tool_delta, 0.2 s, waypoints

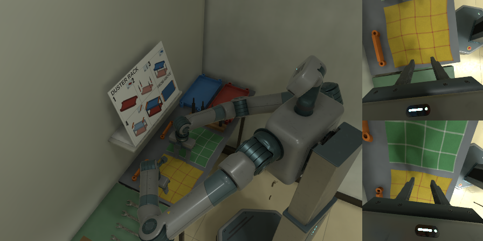R -7 1417 1089, 0 100 0, 87 0 -49, 55. L -114 1413 900, 12 97 23, 87 0 -49, 55. Base. Camera 1474, -1 72 69, 100 1 0

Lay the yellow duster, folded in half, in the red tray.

R500500537500500501500 L490499536500500501500 B500500500
